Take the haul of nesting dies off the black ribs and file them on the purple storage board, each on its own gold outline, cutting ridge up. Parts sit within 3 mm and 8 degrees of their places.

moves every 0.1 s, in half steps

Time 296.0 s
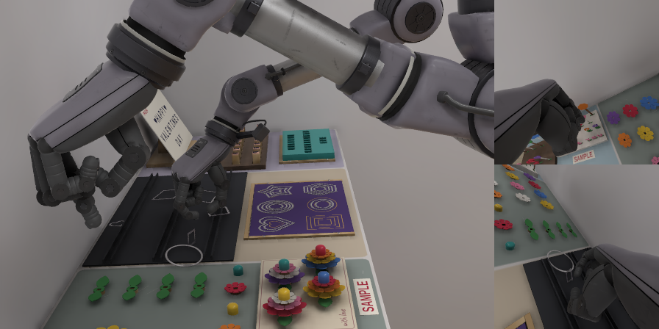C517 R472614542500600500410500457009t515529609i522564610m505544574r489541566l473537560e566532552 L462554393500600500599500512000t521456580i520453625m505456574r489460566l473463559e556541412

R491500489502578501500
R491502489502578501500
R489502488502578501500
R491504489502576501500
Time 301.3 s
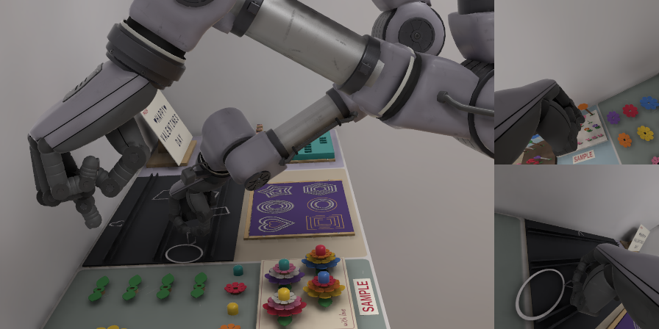C517 R468621538500600500433500575000t515540608i521550609m505545563r488543555l472539551e558538520 L462554393500600500599500512000t521456580i520453625m505456574r489460566l473463559e556541412

hold
hold
hold
hold
hold
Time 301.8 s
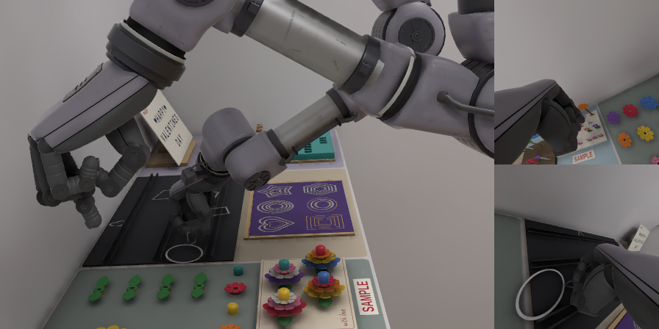C517 R468621538500600500433500575000t515540608i521550609m505545563r488543555l472539551e558538520 L462554393500600500599500512000t521456580i520453625m505456574r489460566l473463559e556541412

hold
hold
hold
hold
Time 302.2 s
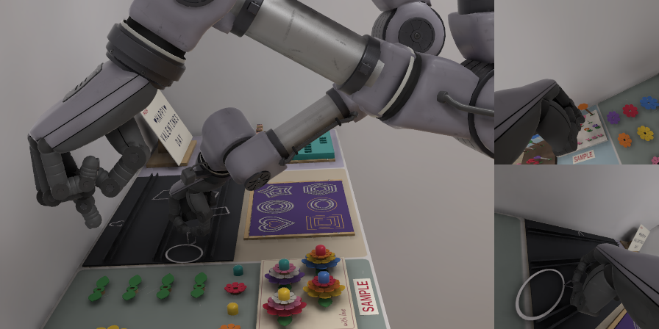C517 R468621538500600500433500575000t515540608i521550609m505545563r488543555l472539551e558538520 L462554393500600500599500512000t521456580i520453625m505456574r489460566l473463559e556541412

hold
hold
hold
hold
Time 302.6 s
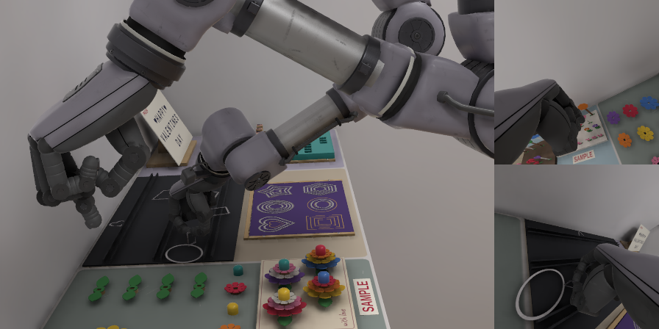C517 R468621538500600500433500575000t515540608i521550609m505545563r488543555l472539551e558538520 L462554393500600500599500512000t521456580i520453625m505456574r489460566l473463559e556541412

hold
hold
hold
hold
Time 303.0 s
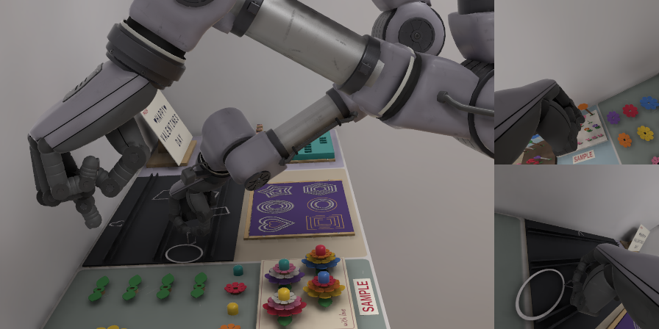C517 R468621538500600500433500575000t515540608i521550609m505545563r488543555l472539551e558538520 L462554393500600500599500512000t521456580i520453625m505456574r489460566l473463559e556541412

hold
R500498500
R500492500
R500486500
